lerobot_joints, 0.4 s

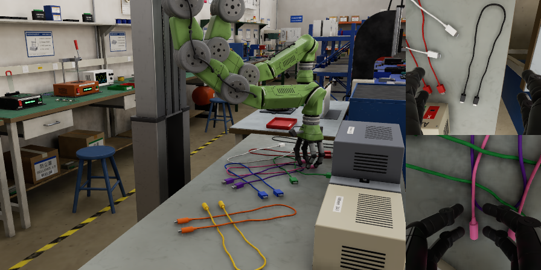R joints -39 9 30 50 35 -109 -64, 438 96 28, -1 -1 -100, -75 66 0, 25, tips 19 -20 147, 18 20 146, -18 21 147, -18 -21 147. L joints 41 -19 59 78 76 -165 -56, 359 439 191, 0 -1 -100, 0 100 -1, 126, tips 18 74 147, 18 -74 147, -18 -74 147, -18 74 147. Torso joints 808. Base. Camera 622 -1275 487, -39 88 -25, 92 40 -2
{"right_j1.pos": -39.5, "right_j2.pos": 9.0, "right_j3.pos": 30.2, "right_j4.pos": 49.9, "right_j5.pos": 35.0, "right_j6.pos": -109.3, "right_j7.pos": -64.0, "right_grip.pos": 19, "right_thumb_x.pos": 18.6, "right_thumb_y.pos": -20.4, "right_thumb_z.pos": 146.7, "right_index_x.pos": 18.4, "right_index_y.pos": 20.2, "right_index_z.pos": 146.5, "right_middle_x.pos": -18.4, "right_middle_y.pos": 20.7, "right_middle_z.pos": 146.6, "right_ring_x.pos": -18.4, "right_ring_y.pos": -20.6, "right_ring_z.pos": 146.6, "left_j1.pos": 41.1, "left_j2.pos": -19.0, "left_j3.pos": 59.2, "left_j4.pos": 78.2, "left_j5.pos": 75.7, "left_j6.pos": -165.1, "left_j7.pos": -55.7, "left_grip.pos": 100, "left_thumb_x.pos": 18.4, "left_thumb_y.pos": 74.0, "left_thumb_z.pos": 146.6, "left_index_x.pos": 18.4, "left_index_y.pos": -74.1, "left_index_z.pos": 146.5, "left_middle_x.pos": -18.4, "left_middle_y.pos": -74.1, "left_middle_z.pos": 146.5, "left_ring_x.pos": -18.4, "left_ring_y.pos": 74.1, "left_ring_z.pos": 146.5, "t1.pos": 808.4, "forward.pos": 0.0, "left.pos": 0.0, "turn_left.pos": 0.0}

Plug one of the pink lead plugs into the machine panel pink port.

{"right_j1.pos": -39.3, "right_j2.pos": 11.0, "right_j3.pos": 26.8, "right_j4.pos": 47.8, "right_j5.pos": 32.7, "right_j6.pos": -104.5, "right_j7.pos": -66.5, "right_grip.pos": 20, "right_thumb_x.pos": 18.6, "right_thumb_y.pos": -20.7, "right_thumb_z.pos": 146.7, "right_index_x.pos": 18.4, "right_index_y.pos": 21.0, "right_index_z.pos": 146.6, "right_middle_x.pos": -18.4, "right_middle_y.pos": 21.4, "right_middle_z.pos": 146.4, "right_ring_x.pos": -18.4, "right_ring_y.pos": -20.9, "right_ring_z.pos": 146.7, "left_j1.pos": 41.0, "left_j2.pos": -18.6, "left_j3.pos": 58.9, "left_j4.pos": 78.0, "left_j5.pos": 75.6, "left_j6.pos": -165.0, "left_j7.pos": -55.7, "left_grip.pos": 100, "left_thumb_x.pos": 18.4, "left_thumb_y.pos": 74.0, "left_thumb_z.pos": 146.6, "left_index_x.pos": 18.4, "left_index_y.pos": -74.1, "left_index_z.pos": 146.5, "left_middle_x.pos": -18.4, "left_middle_y.pos": -74.1, "left_middle_z.pos": 146.5, "left_ring_x.pos": -18.4, "left_ring_y.pos": 74.1, "left_ring_z.pos": 146.5, "t1.pos": 808.3, "forward.pos": 0.1, "left.pos": 0.0, "turn_left.pos": 0.0}
